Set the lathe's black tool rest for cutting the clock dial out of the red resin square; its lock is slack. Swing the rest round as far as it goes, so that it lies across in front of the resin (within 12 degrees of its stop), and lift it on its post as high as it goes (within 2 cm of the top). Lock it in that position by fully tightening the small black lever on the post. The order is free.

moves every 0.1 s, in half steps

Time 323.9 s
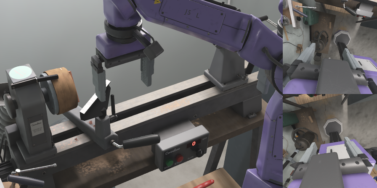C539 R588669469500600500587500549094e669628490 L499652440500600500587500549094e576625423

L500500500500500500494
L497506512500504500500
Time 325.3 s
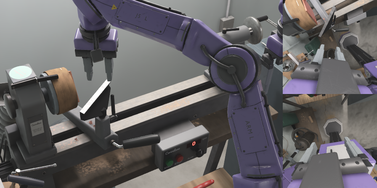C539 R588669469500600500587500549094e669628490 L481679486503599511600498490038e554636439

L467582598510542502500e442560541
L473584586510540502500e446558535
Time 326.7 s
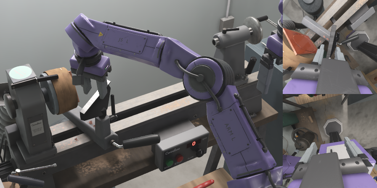C539 R588669469500600500587500549094e668628490 L477708504507598516592500460038e543651449

L504550509
L502534505
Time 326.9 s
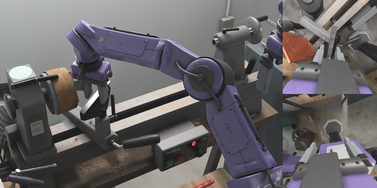C539 R588669469500600500587500549094e668628490 L477712505507599516592500460038e544652451

L501518502
hold
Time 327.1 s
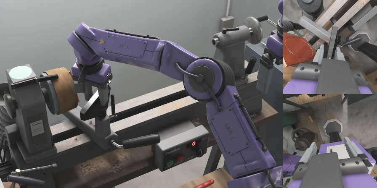C539 R588669469500600500587500549094e668628490 L477714505507598516592500460038e544653451

hold
L500500500500500500462
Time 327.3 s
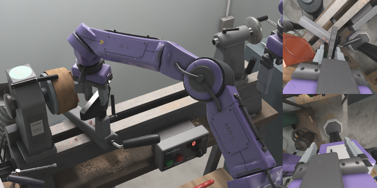C539 R588669469500600500587500549094e668628490 L477714505507598516592500460036e544653451

hold
hold
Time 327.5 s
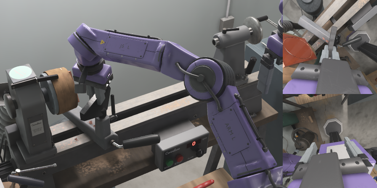C539 R588669469500600500587500549094e668628490 L477714505507599516592500460013e544653451

hold
L498498501
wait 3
L498496501
L498488501e496502502
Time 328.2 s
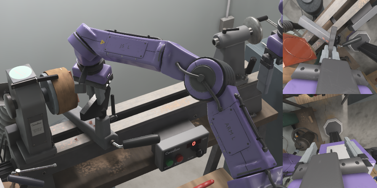C539 R588669469500600500587500549094e668628490 L477714505507599516592500460013e544653451

L498474501e497500499
L498460501500494500500
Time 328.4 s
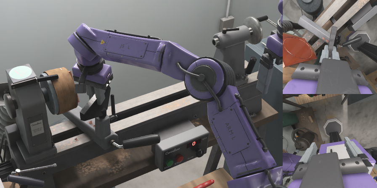C539 R588669469500600500587500549094e668628490 L477714505507599516592500460013e544653451

L496444500500486500500
L495438498500474500500
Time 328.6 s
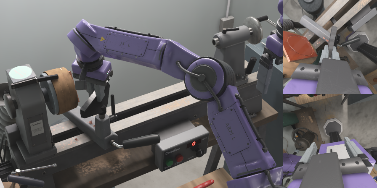C539 R588669469500600500587500549094e668629490 L477710505506599516593500464014e544653451

L492440497500462500500
L491450495500456500500
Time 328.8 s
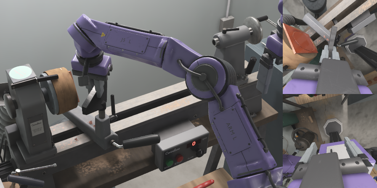C539 R588669469500600500587500549094e668629490 L477707505505599516596500471014e545652450

L491460495500452500500
L493470494500452500500
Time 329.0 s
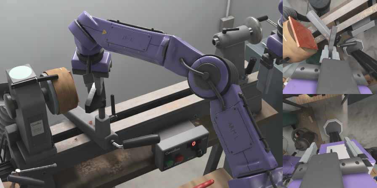C539 R588669469500600500587500549094e668628490 L476705504502599517599500488014e545651450

L493476494501452502500
L493478494503452501500e517494503
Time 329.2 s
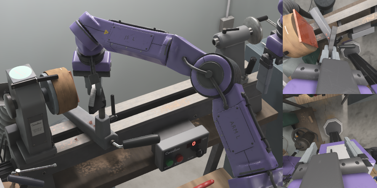C539 R588669469500600500587500549094e668629490 L476705504500599517600500498014e547650450

L495478493503450501500e518494505
L494480492503450501500e518496505
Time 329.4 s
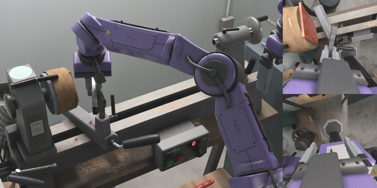C539 R588669469500600500587500549094e668629490 L476705503498599516599500515014e549650451

L494482492503450501500
L497486493501450502500
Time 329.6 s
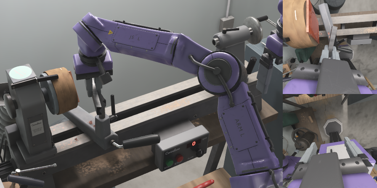C539 R588669469500600500587500549094e668628490 L475705502495599516596500529013e551650451

L497488493501450502500
L497492493503450501500
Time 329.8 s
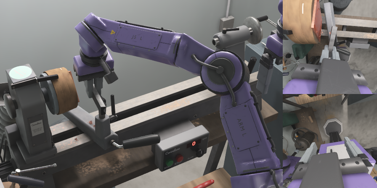C539 R588669469500600500587500549094e668628490 L475705501493599515591500542013e552650452

L499494492503452501500
L499494492503456501500
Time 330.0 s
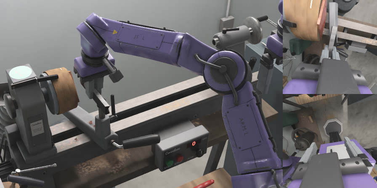C539 R588669469500600500587500549094e668628490 L475705501491599514584500554013e553650452

L499494494503462501500
L498494496503470501500
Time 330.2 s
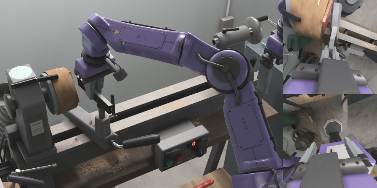C539 R588669469500600500587500549094e668628490 L475705500489599513578500563013e555650453

L498494496503478501500
hold
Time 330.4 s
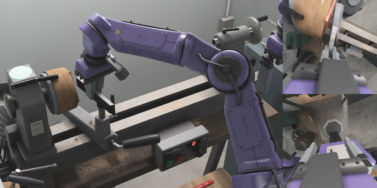C539 R588669469500600500587500549094e668628490 L475705500489599512576500565013e555650453

L497494499503490501500
hold
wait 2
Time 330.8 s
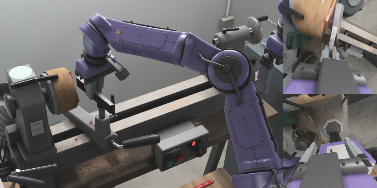C539 R588669469500600500587500549094e668628490 L475705500488599512575501566013e555650453

L500500500500500500500
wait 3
L499500498500500500517
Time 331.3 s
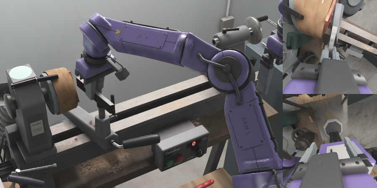C539 R588669469500600500587500549094e668628490 L475705500489599512576501565013e555650453

hold
hold
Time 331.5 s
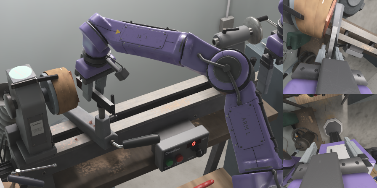C539 R588669469500600500587500549094e668628490 L475705500488599512576501565030e555650453

hold
L502490499500496500500
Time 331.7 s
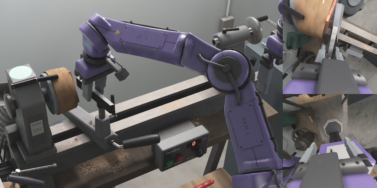C539 R588669469500600500587500549094e668628490 L475705500489599512576501566030e555650453

L500470500502492499500
L503452501501492502500
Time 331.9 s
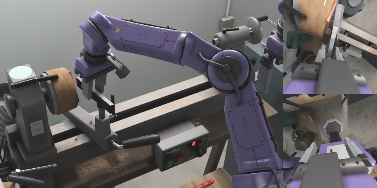C539 R588669469500600500587500549094e668628490 L475702500488599513574500567030e555649452

L510442502499494503500
L515448504495498504500
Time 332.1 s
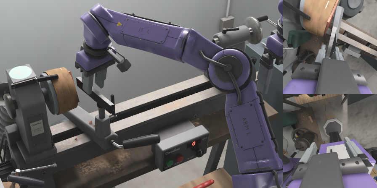C539 R588669469500600500587500549094e668628490 L476698500487598512573501569030e555648451

L513466505e497476479
Le485468465
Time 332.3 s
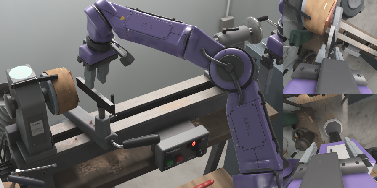C539 R588669469500600500587500549094e668628490 L477695500486598510573503569030e556646450

Le473462453
Le467464449
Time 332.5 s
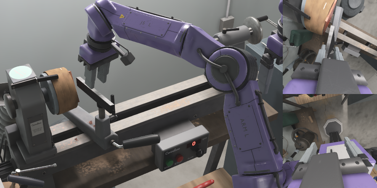C539 R588669469500600500587500549094e668628490 L477695501486598510573503569030e553643447

Le461466447
Le457472447
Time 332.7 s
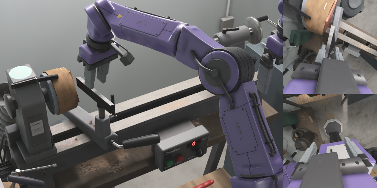C539 R588669469500600500587500549094e668628490 L477695500486599510573503569030e550640442

Le454478446
Le450484446
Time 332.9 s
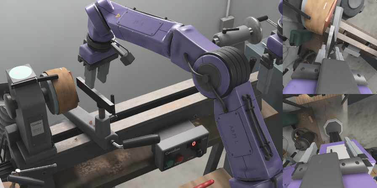C539 R588669469500600500587500549094e668628490 L477695500486599510573503569030e546638438

L513496505501500502470e465486456
L537496514498500505500e501486478
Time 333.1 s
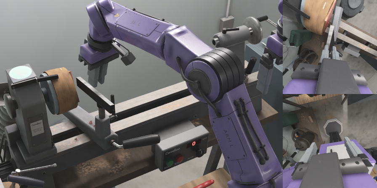C539 R588669469500600500587500549094e668628490 L478695501486598511573503569000e543637434

L560504522494498507500
L571526527491498509500
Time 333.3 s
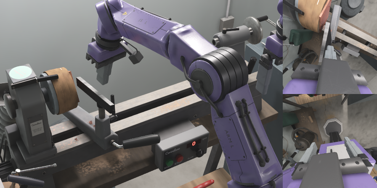C539 R588669469500600500587500549094e668629490 L483695503483598509572506569000e545636433

L565548528489498509500
L549568526491500509500
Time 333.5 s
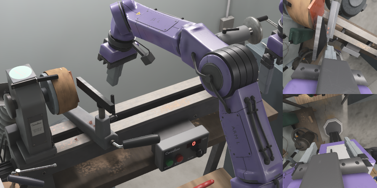C539 R589669469500600500587500549094e668629490 L489699505480598505572510569000e549635435

L532582523491500510500
L516588517491500510500
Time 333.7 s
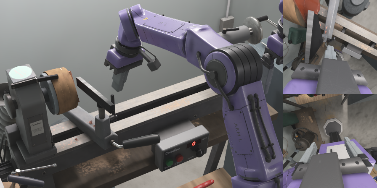C539 R588669469500600500587500549094e668629490 L491704507478598504571513569000e552637438

L506586515491500510500
L500576511492500508500
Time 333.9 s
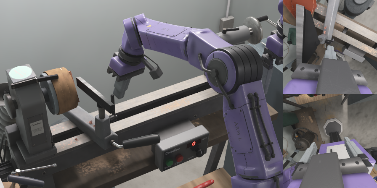C539 R588669469500600500587500549094e668629490 L492712508475597501571517568000e554639442

L494558511
L489536514497500503500
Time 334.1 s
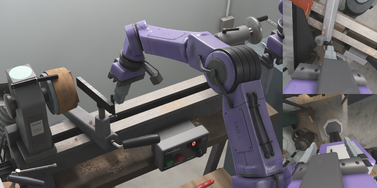C539 R588669469500600500587500549094e668629490 L491718509474596499571520568000e553641444

L480520520
L476514524
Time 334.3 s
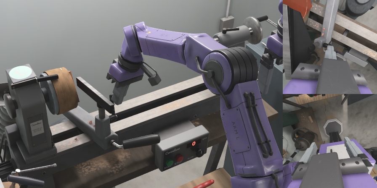C539 R588669469500600500587500549094e668629490 L490720511473596498570521568000e552643446

L471516528
L470522531
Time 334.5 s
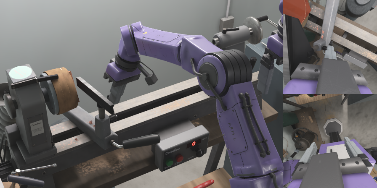C539 R588669469500600500587500549094e668629490 L487721513473596498570521568000e550646448

L472530530
L475534527
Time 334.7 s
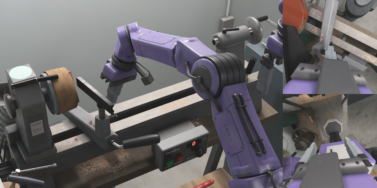C539 R588669469500600500587500549094e668629490 L485724516473596498570521568000e548650450

L479538522
L486538517
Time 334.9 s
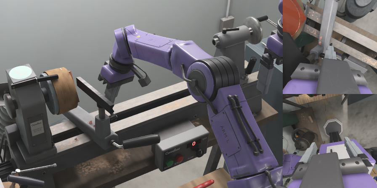C539 R588669469500600500587500549094e668629490 L483727518473596498570521568000e546653452

L490536513
L492532508
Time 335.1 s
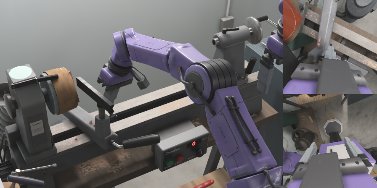C539 R588669469500600500587500549094e668629490 L483730519473596498570521568000e545656453

L495526504
L497520503
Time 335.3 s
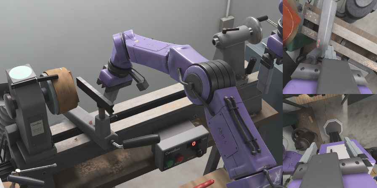C539 R589669469500600500587500549094e668629490 L482731519473596499570521568000e544657453

L498522501
hold
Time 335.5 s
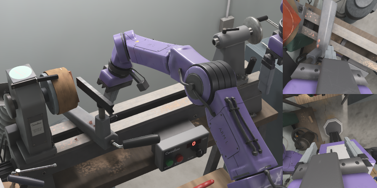C539 R589669469500600500587500549094e668629490 L482731519472596499570521568000e544657454

hold
hold
L503502501
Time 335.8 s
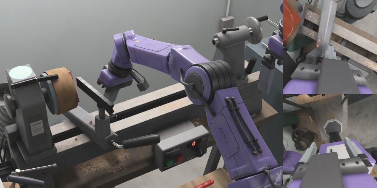C539 R589669469500600500587500549094e668629490 L482731519472596499570521568000e544657454

L512482501501500497519
L532450508
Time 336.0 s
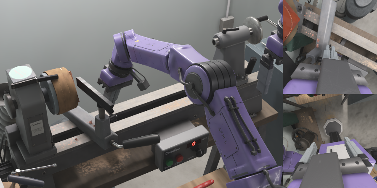C539 R588669469500600500587500549094e668629490 L483730519473596498570521568019e545657454

L553416511500500500540
L579402515500500500540
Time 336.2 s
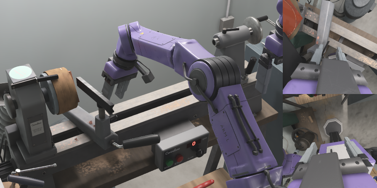C539 R588669469500600500587500549094e668629490 L488723520473596499570521568058e547653452

L591408517500500500540
L586430517500500500535
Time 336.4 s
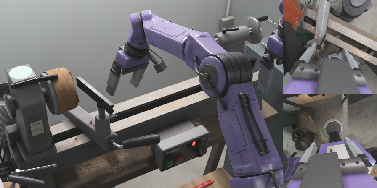C539 R588669469500600500587500549094e668629490 L494716522473596499570521568086e552649451

L567452514
L541474508
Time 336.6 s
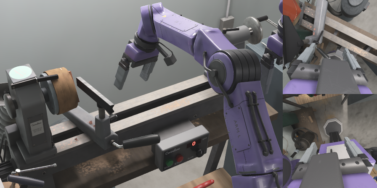C539 R588669469500600500587500549094e668629490 L500711523472596499570521568094e556647451

L519488503
hold
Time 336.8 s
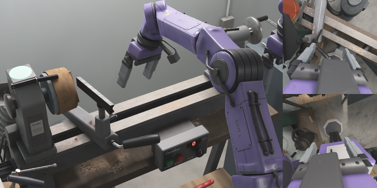C539 R588669469500600500587500549094e668629490 L503710523472596499570521568094e557646450

L502498499
hold
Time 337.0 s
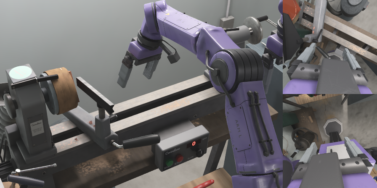C539 R588669469500600500587500549094e668629490 L503710523473596499570521568094e557646450

hold
hold
